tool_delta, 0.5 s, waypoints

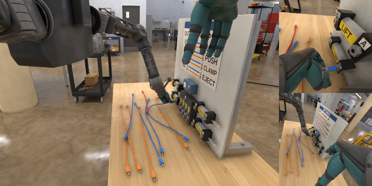R 123 62 366, -15 98 11, 60 0 80, 96, tips 15 -12 123, 21 106 124, 4 106 125, -13 107 122. L 223 530 1085, 62 77 -17, 17 -34 -92, 9, tips 17 -30 107, 18 -65 107, 6 -43 74, -10 -40 67. Base. Camera 575, 0 38 92, 100 0 0

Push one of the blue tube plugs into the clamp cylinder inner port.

R500500500t500500500 L486522460498496505501t500500500i500500500m500500500r500500499 B500500500
